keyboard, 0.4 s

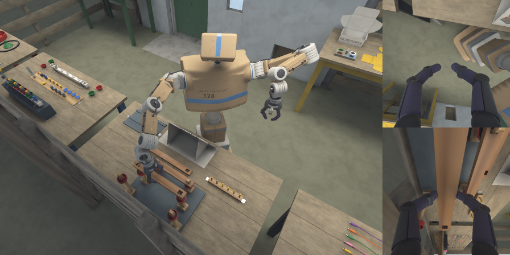R -226 1103 513, 18 98 -10, 56 -2 83, 33, tips 0 -24 145, 0 26 146. L 425 996 833, 4 100 -2, -92 5 40, 20, tips 0 19 146, 0 -18 147. Base. Camera 2200, -3 79 61, 100 4 0

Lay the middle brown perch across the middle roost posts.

R> f9 x15
